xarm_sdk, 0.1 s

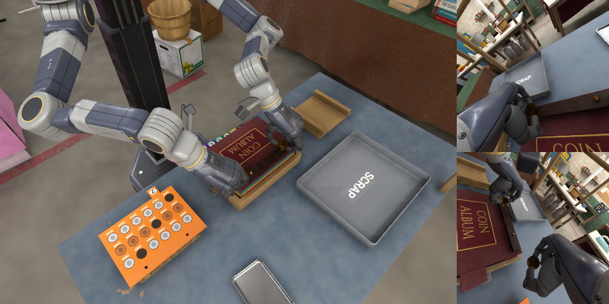R 640 -157 127, 0 1 -100, 75 66 1, 12, tips 18 27 107, 18 65 108, 7 44 65, -10 42 58, -21 41 52. L 637 56 102, 0 0 -100, -95 -32 0, 12, tips 17 -28 107, 18 -65 107, 6 -45 62, -10 -43 56, -22 -42 51. Base. Camera 926 -382 727, -48 40 -79, 66 75 -2
right.set_servo_cartesian([640.2, -156.7, 127.0, 179.7, -0.2, 131.2])
right.set_gripper_position(107)
right.move_thumb(18.1, 27.2, 107.1)
right.move_index(17.7, 64.7, 108.3)
right.move_middle(6.6, 43.9, 65.2)
right.move_ring(-9.9, 42.1, 58.1)
right.move_little(-21.3, 41.0, 52.3)
left.set_servo_cartesian([636.7, 56.0, 101.9, 179.9, 0.3, -71.1])
left.set_gripper_position(103)
left.move_thumb(17.4, -28.0, 106.6)
left.move_index(17.6, -64.5, 107.5)
left.move_middle(6.2, -44.8, 62.5)
left.move_ring(-10.5, -42.6, 55.6)
left.move_little(-22.1, -41.6, 50.7)
base.move(0.0, 0.0, 0.0)

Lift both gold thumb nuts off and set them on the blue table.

right.set_servo_cartesian([640.1, -156.7, 127.1, 179.7, -0.2, 131.2])
right.set_gripper_position(0)
right.move_thumb(17.1, 29.2, 105.1)
right.move_index(18.7, 59.0, 106.1)
right.move_middle(6.6, 44.4, 64.8)
right.move_ring(-10.0, 42.2, 58.2)
right.move_little(-21.5, 41.7, 51.6)
left.set_servo_cartesian([637.2, 57.6, 111.1, 179.9, 0.4, -71.3])
left.set_gripper_position(0)
left.move_thumb(17.3, -33.4, 103.8)
left.move_index(18.8, -56.5, 104.0)
left.move_ring(-10.7, -42.8, 55.3)
left.move_little(-21.5, -41.7, 51.4)
base.move(0.1, 0.0, 0.0)
